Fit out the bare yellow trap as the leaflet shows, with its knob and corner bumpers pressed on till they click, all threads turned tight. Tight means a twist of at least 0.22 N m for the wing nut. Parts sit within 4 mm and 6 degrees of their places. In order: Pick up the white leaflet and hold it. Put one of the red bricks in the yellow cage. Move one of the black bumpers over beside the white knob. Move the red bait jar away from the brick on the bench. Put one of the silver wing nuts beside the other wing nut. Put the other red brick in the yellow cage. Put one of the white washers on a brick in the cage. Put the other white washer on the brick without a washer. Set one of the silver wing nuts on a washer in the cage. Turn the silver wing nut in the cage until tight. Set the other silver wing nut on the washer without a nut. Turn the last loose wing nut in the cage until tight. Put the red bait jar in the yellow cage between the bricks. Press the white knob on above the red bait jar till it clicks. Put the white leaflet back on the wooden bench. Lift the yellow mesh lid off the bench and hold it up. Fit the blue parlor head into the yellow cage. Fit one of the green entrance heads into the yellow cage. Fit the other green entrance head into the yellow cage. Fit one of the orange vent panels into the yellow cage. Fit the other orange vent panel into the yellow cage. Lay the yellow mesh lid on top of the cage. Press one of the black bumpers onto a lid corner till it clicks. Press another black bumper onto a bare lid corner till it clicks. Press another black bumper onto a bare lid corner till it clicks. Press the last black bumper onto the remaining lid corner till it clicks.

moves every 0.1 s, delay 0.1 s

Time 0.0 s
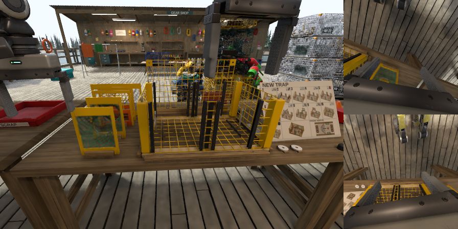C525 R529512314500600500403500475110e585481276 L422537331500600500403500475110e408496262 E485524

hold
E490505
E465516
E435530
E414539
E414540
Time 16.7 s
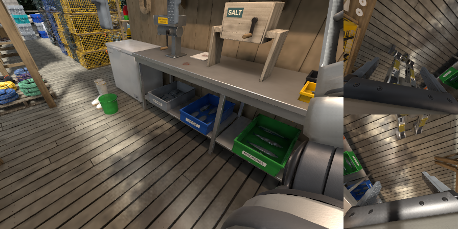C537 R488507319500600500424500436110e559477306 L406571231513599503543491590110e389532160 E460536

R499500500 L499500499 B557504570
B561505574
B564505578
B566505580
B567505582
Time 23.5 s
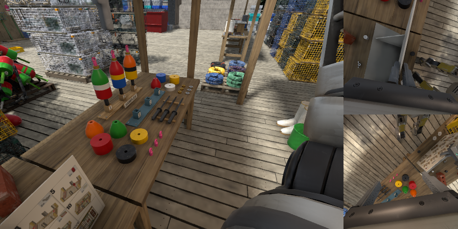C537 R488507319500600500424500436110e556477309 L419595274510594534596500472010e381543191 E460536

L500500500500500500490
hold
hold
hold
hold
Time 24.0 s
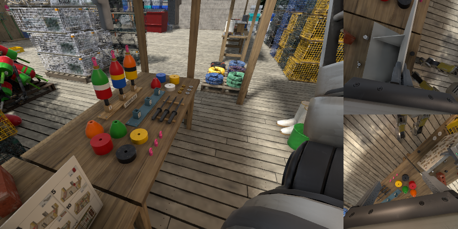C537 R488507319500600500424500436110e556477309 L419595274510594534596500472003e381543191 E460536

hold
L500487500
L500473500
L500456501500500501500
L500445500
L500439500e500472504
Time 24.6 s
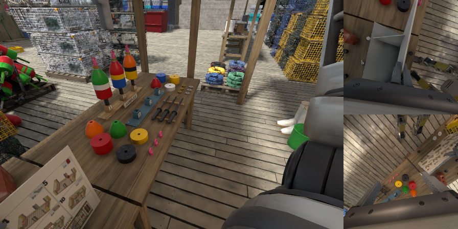C537 R488507319500600500424500436110e556477309 L419578274510594533596500472004e381536192 E460536

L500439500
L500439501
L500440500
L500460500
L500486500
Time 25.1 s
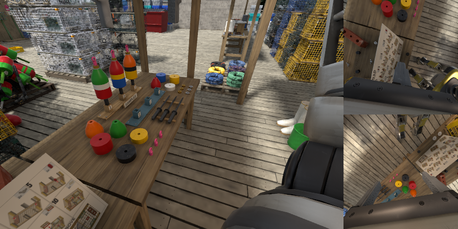C537 R488507319500600500424500436110e556477309 L419548274509594533596500472000e382524196 E460536

hold
L500500500500500500510
L495505501500500500508
L487514502500500500508
L477526504
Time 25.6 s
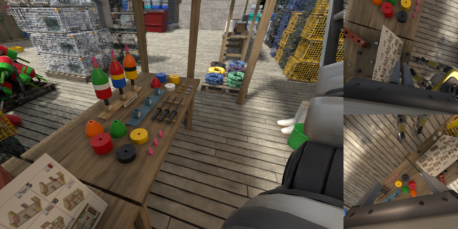C537 R488507319500600500424500436110e555477309 L417549274509594533596500472017e381524196 E460536

L469535505500499500513
L464541506
L461543507500499500511
L462542507
L464539506500500500505
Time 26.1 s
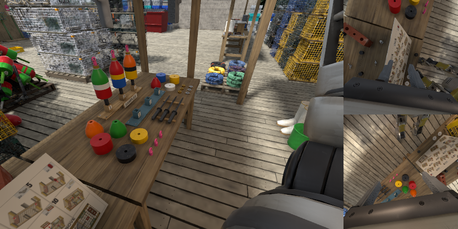C537 R488507319500600500424500436110e556477309 L398570277510594533596499473041e381534190 E460536

L471532504
L479523503
L488513502501499501500
hold
hold
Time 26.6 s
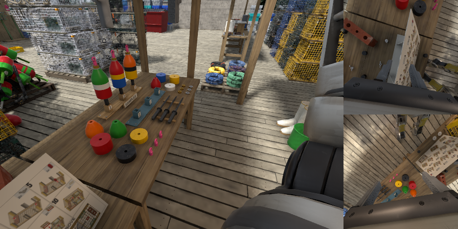C537 R488507319500600500424500436110e556477309 L388581279509594533596500474046e381539189 E460536

hold
L500500500
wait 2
L501513500499501500500
L502526500
L502535500e501509499
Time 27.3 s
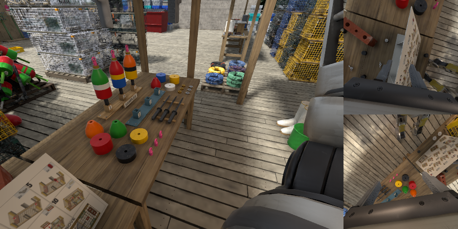C537 R488507319500600500424500436110e556477309 L388587279509594533596500473046e381540189 E460536

L502537500500501500500e501510499
L503535499e501510499
L506530498500500500492
L514512496
L522496494500500500491
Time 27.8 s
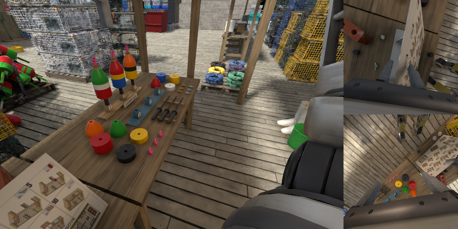C537 R488507319500600500424500436110e556477309 L391602278510594532596500472038e382545189 E460536

L525488492
L526489492500500500493
L526490493
L527492493500500500493
L527493492
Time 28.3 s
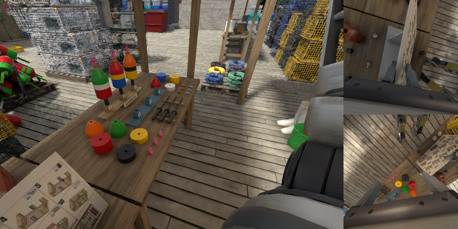C537 R488507319500600500424500436110e556477309 L406597274509594533596500472019e382543187 E460536

L527494492500500500495
L527495492
L527497492500500499496
L525498493
L521499494
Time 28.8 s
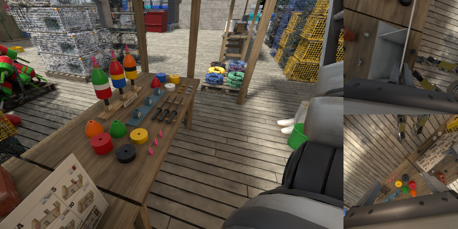C537 R488507319500600500424500436110e556477309 L420594270509594533596500472009e382544188 E460536

L512499496
hold
L501500500
L500500500500500500491
hold
L500500500
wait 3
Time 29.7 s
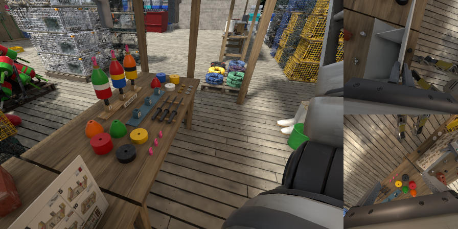C537 R488507319500600500424500436110e556477309 L423594269510594533596500472009e382544189 E460536

hold
hold
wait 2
L500487500
L500472500e498484501
L500456501
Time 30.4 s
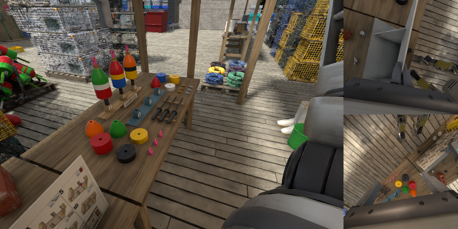C537 R488507319500600500424500436110e556477309 L424592269510594532596499473003e382543189 E460536

L500446501
L500440501
L500438501
L500437501
L500437501
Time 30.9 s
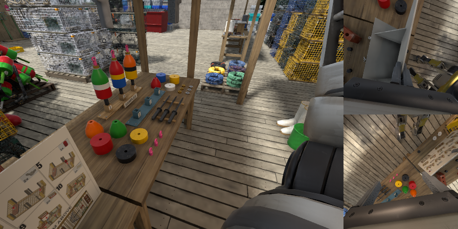C537 R488507319500600500424500436110e556477309 L423564269510594532596499473003e381531192 E460536

L500437500e504471510
L500438500e506470511
L500442501e508470512
L500448501
L500459501
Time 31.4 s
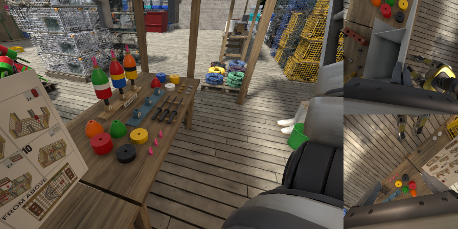C537 R488507319500600500424500436110e556477309 L423530269510594532596499472003e384515199 E460536

L500472500e506483503
L500485500e504489499
L500495500e502495499
hold
hold
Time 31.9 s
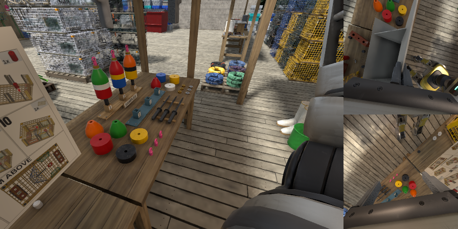C537 R488507319500600500424500436110e556477309 L424517269510594533596499472003e386507201 E460536

hold
B500500505
B500500515
B500500526
R499500499 B500500536
L499500499 B500500545
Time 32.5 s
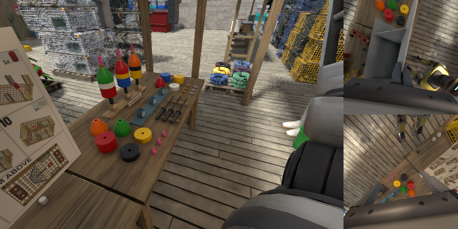C537 R488507319500600500424500436110e556477309 L423518269510594533596500472003e386507201 E460536

B500500554
B500500561
R499500500 B500500568
L500499499 B500500573
B500500577
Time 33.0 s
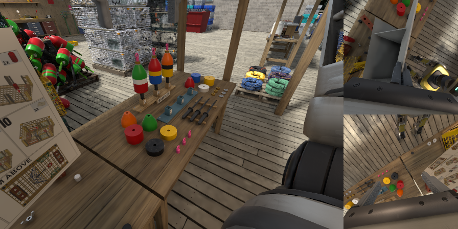C537 R488507319500600500424500436110e555477309 L423518269510594533596500472003e386508201 E460536

B500500579
B500500580
B500500579
B500500577
B500500573
